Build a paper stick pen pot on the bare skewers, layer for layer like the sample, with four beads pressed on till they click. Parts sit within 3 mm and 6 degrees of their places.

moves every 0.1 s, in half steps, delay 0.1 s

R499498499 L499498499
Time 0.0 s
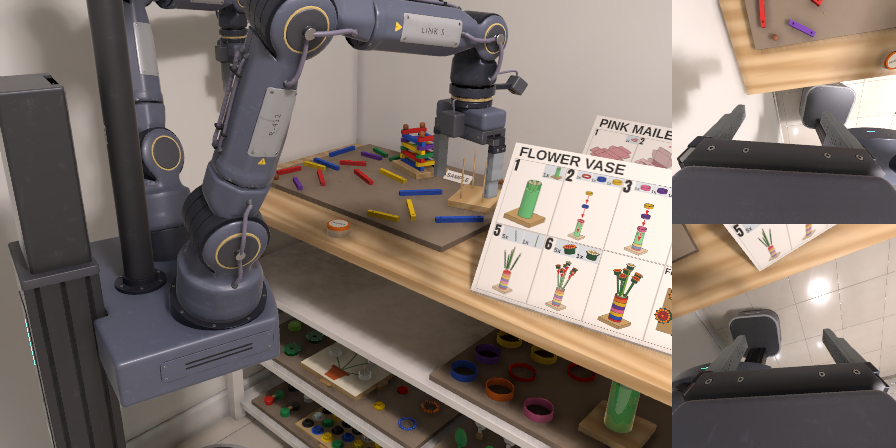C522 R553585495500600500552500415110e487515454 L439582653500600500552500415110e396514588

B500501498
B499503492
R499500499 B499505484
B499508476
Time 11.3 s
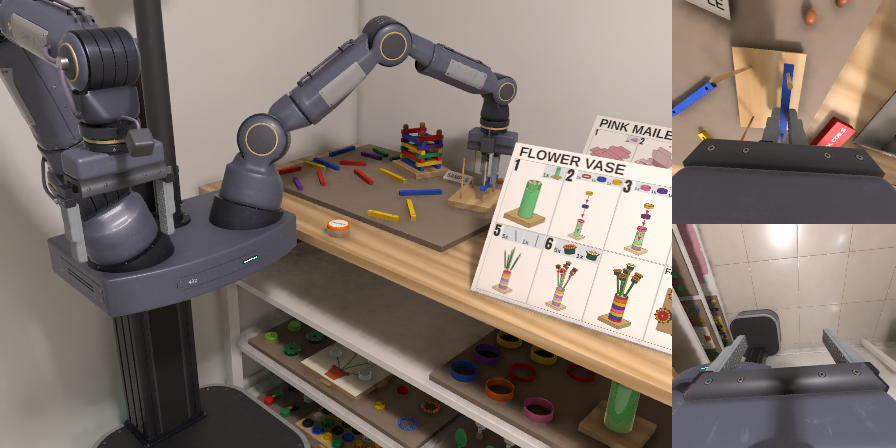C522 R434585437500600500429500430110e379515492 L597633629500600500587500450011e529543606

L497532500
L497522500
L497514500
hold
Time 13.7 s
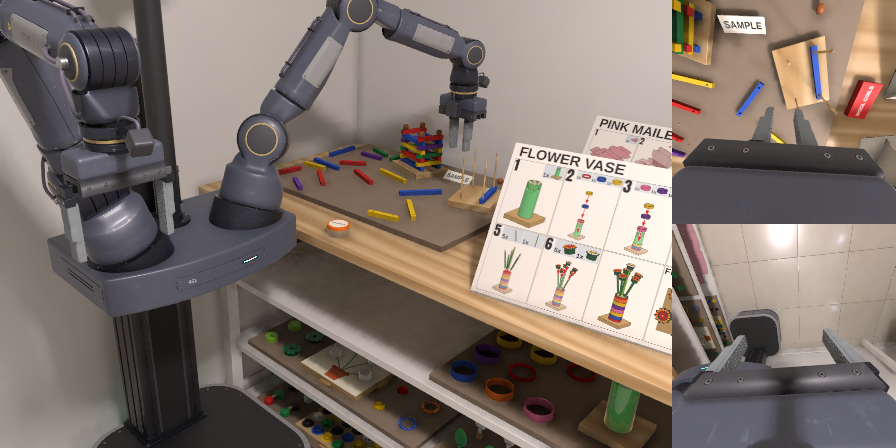C522 R434585437500600500429500430110e379515492 L574611638501600500561500421028e505522612

L424534532501538501500
L434552527501538501500
L448566522500536500500
L463576517500536500500
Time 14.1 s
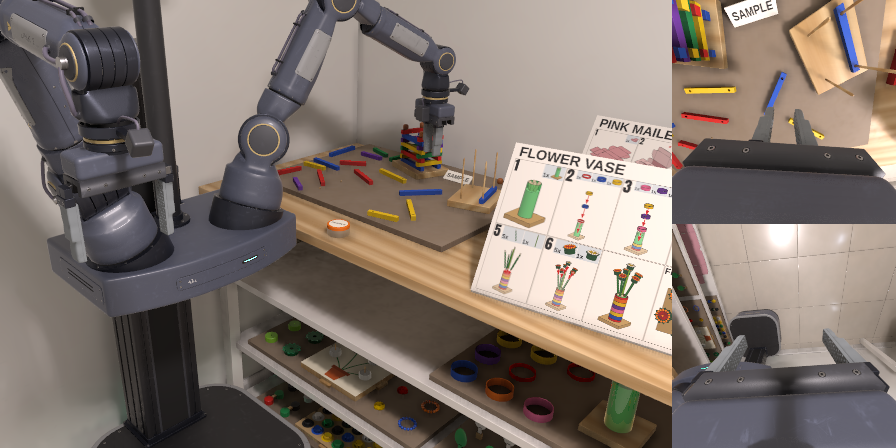C522 R434585437500600500429500430110e379515492 L561618644500600500540500408028e500520614

L475580512500536500500
L485578507500532500500
L490558504500524500500
L497526500500512500500
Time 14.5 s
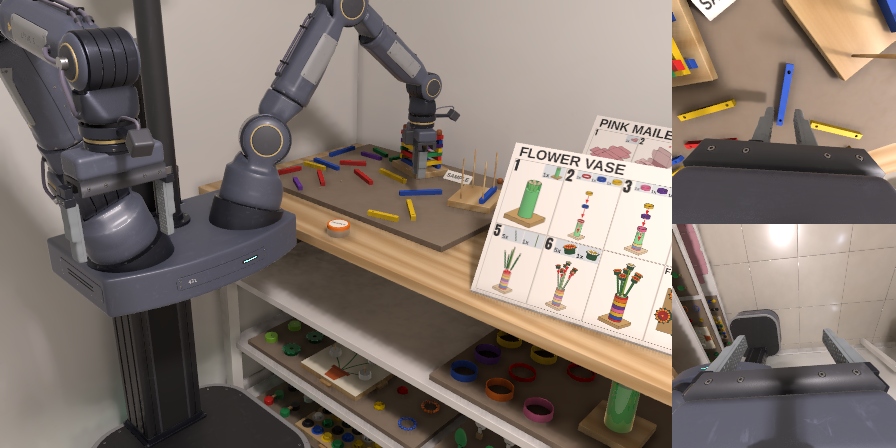C522 R434585437500600500429500430110e379515492 L555634647500600500516500401028e505524616

hold
hold
hold
L499514501
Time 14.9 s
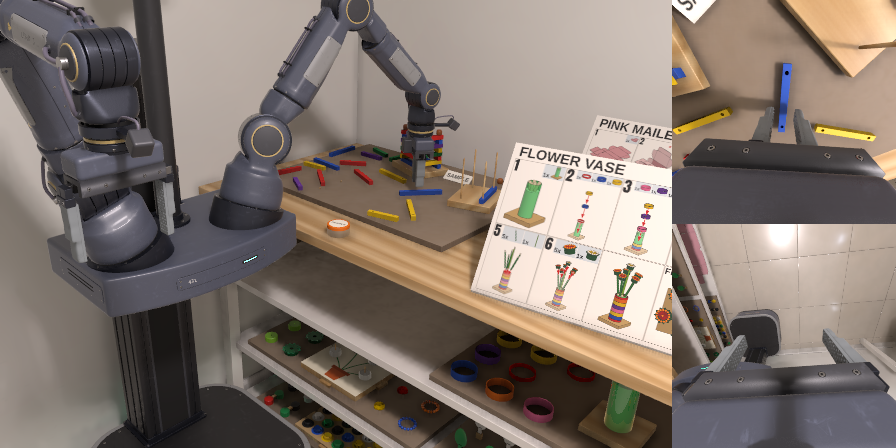C522 R434585437500600500429500430110e379515492 L555638647500600500510500401028e507525617

L499526501
L497530500
L497522500
L497512500
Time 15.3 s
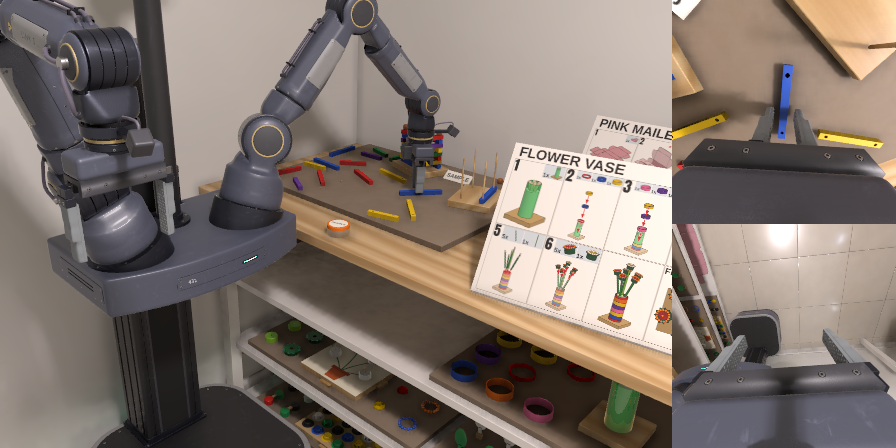C522 R434585437500600500429500430110e379515492 L555643647500600500510500401028e509527617

hold
hold
L499498501501500499481
hold
L497498500
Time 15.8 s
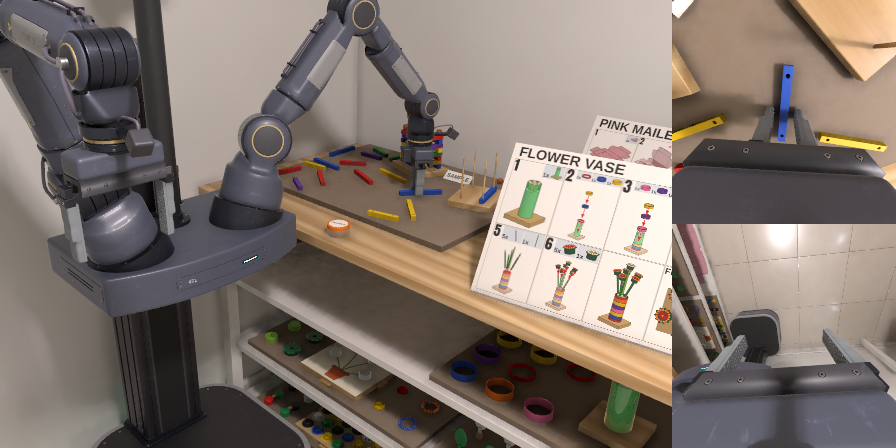C522 R434585437500600500429500430110e379515492 L555644647500600500510500401023e510528618

hold
hold
hold
L499494501
L500474500500494500500
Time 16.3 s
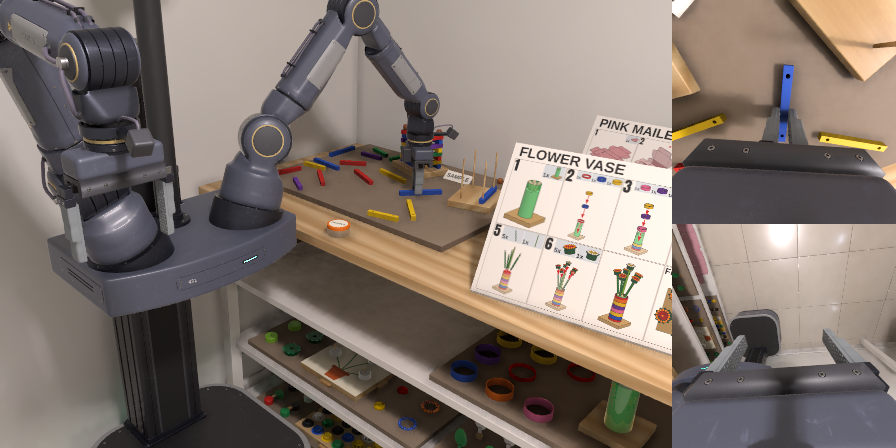C522 R434585437500600500429500430110e379515492 L555643647500600500511500401011e510527618

L504452499499486499500
L513442496499476499500
L523442491500470500500
L530444487500466500500
